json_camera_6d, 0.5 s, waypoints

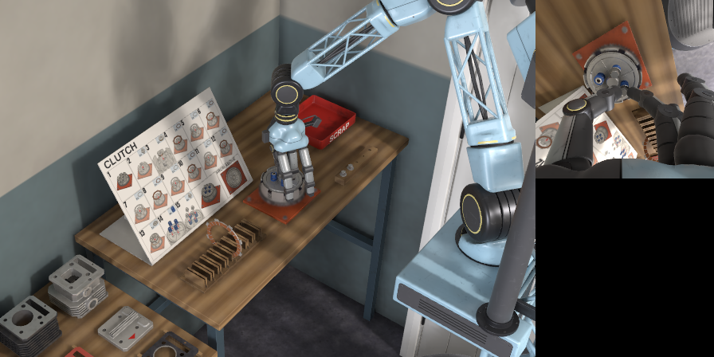R 46 -19 2144, -1 77 64, 41 59 -70, 7, tips 0 -17 176, 30 94 176, 0 14 178, -30 94 176. Base. Camera 1486, 1 -76 -65
{"arm": {"position": [0.046, -0.019, 2.144], "rotation": [0.913, -0.256, 0.318, 0.408, 0.590, -0.696], "gripper": 0.007, "thumb": [0.000, -0.017, 0.176], "index": [0.030, 0.094, 0.176], "middle": [0.000, 0.014, 0.178], "ring": [-0.030, 0.094, 0.176]}, "base": [0.000, 0.000, 0.000]}

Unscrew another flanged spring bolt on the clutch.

{"arm": {"position": [0.045, -0.024, 2.140], "rotation": [0.998, -0.036, 0.057, 0.066, 0.647, -0.759], "gripper": 0.012, "thumb": [0.000, -0.019, 0.175], "index": [0.030, 0.098, 0.174], "middle": [0.000, 0.017, 0.178], "ring": [-0.030, 0.098, 0.174]}, "base": [0.000, 0.000, 0.000]}
